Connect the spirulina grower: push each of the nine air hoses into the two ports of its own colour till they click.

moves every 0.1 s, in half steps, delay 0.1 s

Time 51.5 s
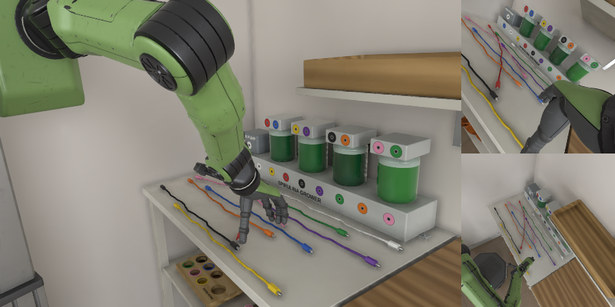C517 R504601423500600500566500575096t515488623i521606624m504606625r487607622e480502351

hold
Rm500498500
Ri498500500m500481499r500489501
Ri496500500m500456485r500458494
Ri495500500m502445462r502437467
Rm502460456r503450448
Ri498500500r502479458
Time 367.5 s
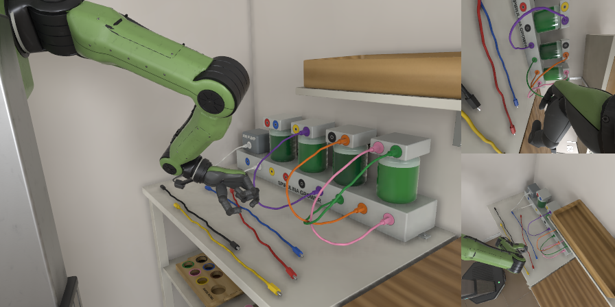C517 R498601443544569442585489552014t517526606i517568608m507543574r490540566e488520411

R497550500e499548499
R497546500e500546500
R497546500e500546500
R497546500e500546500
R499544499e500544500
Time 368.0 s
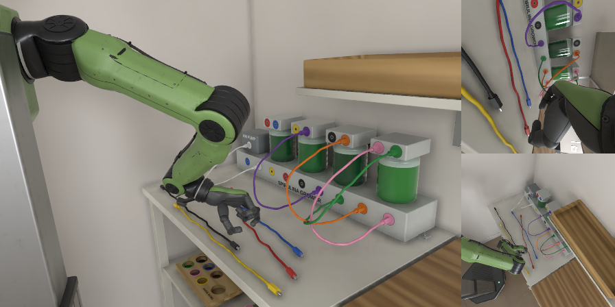C517 R498614443544569442585489551014t517526606i517568608m507543574r490540566e487533411

R499534499e503538503
R499520499e503524503
hold
hold
hold
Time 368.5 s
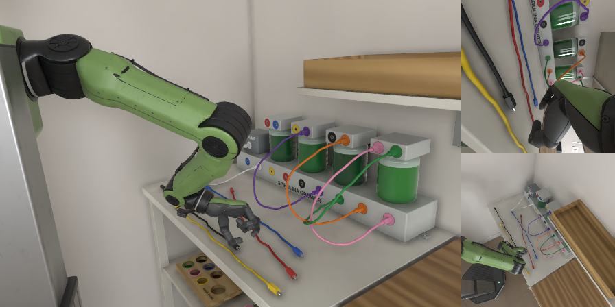C517 R498620443545569443585488552014t517526606i517568608m507543574r490540566e488541411

hold
R483494517501500501500
R466486534501500504500
R462482541501498504500
R468482536501498504500
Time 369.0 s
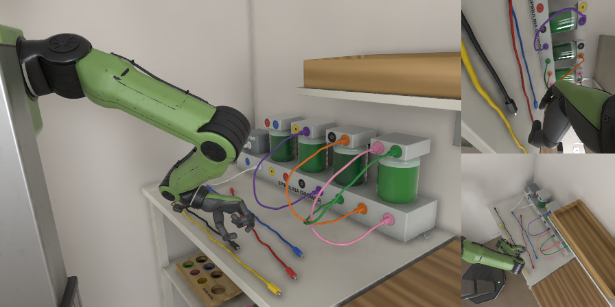C517 R494618447544570443585489552014t517526606i517568608m507543574r490540566e487543412

R479488521503498503500
R493496507
hold
hold
R501524507497504506500
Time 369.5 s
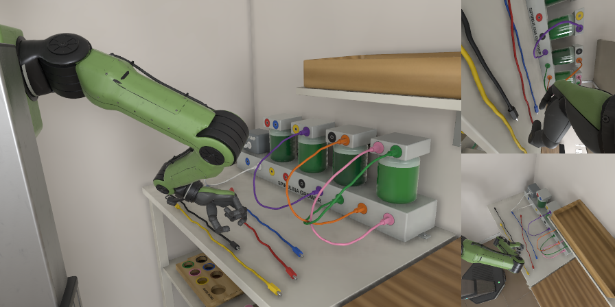C517 R490616451543571445584490553014t517526606i517568608m507543574r490540566e486545414

R503548514494508509500
R503562514497508511500
R503560511499506513500
R501542504
R500522503499502504500t500504500i500496500
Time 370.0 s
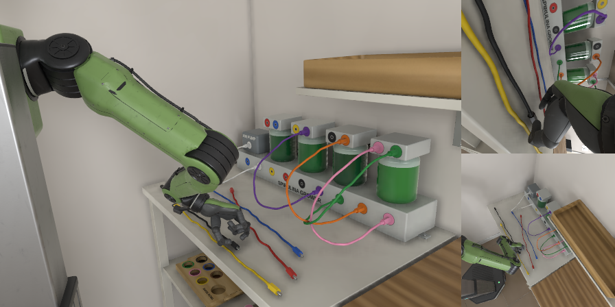C517 R491629454534573440588499548014t517526606i517568608m507543574r490540566e480555413

R500508500t500505500i500495500
R500504500501500501500t500499500i500495500
Rt501498500i501495500
Ri501495500
Ri500495500
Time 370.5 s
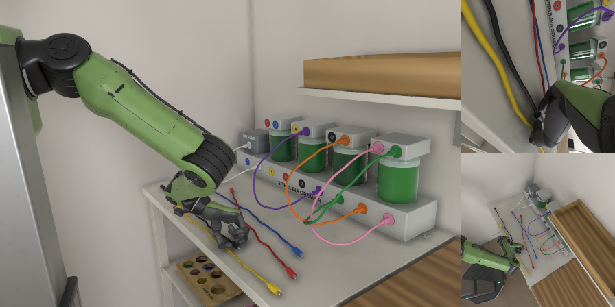C517 R491631454533573440588500548010t516527606i518562608m507543574r490540566e479557413

Ri500495500
Ri500495500
Ri500495500
Ri500495500
Ri500495500
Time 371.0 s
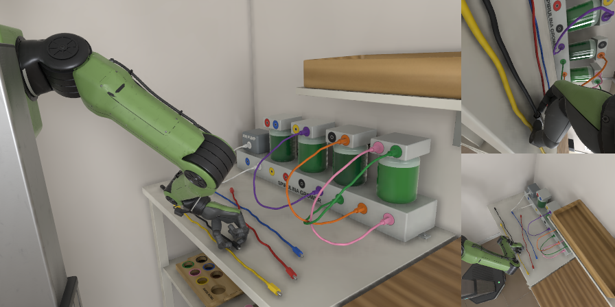C517 R491631454533573440588500548008t516527606i518557608m507543574r490540566e479557413

Ri501495500
Ri500499500
Rt502507498i501494496m500500499r500500499
R501500499t502514495i502488492m500500497r500500497
R501498499t503518493i504484490
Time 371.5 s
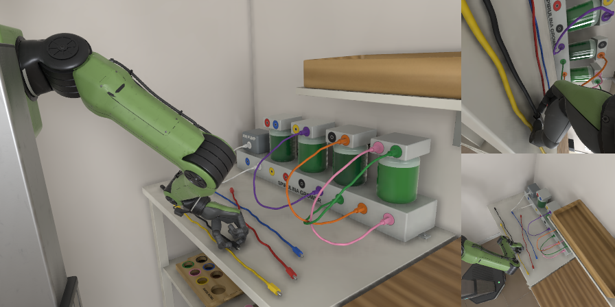C517 R490631454533573440588500548005t516528606i519555607m507543573r490540565e479557413

Rt503517492i503483489m500500497r500500497
Rt503517490i503481488m500500497r500500497
Rt503518489i504480487m500500497
Rm500500497r500500497
hold
